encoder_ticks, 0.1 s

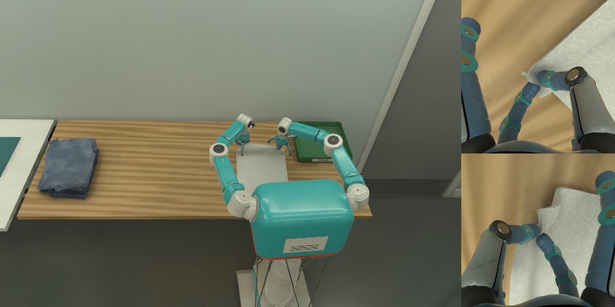R joints 100 20 -87 53 -85 78 95, 605 -43 63, 18 -3 -98, -74 66 -15, 0, tips 0 -7 120, 75 0 122, 0 6 118, -76 0 122. L joints 89 36 -71 58 -96 83 -54, 639 183 76, 18 -1 -98, -8 -100 0, 0, tips 0 8 120, 75 0 122, 0 -6 119, -75 0 122. Torso joints 356. Base. Camera -970 489 1643, 70 -11 -71, -11 -99 4
3184,2273,1056,2649,1075,2930,3124,0,0,-7,120,75,0,122,0,6,118,-76,0,122,3062,2458,1238,2707,960,2997,1430,0,0,8,120,75,0,122,0,-6,119,-75,0,122,356,0,0,2048

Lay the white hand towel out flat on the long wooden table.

3167,2229,1055,2552,1075,2922,3068,0,0,17,100,76,0,122,0,-24,89,-76,0,122,3057,2415,1233,2622,955,2976,1385,0,0,-17,100,75,0,122,0,25,89,-76,0,122,356,0,0,2048
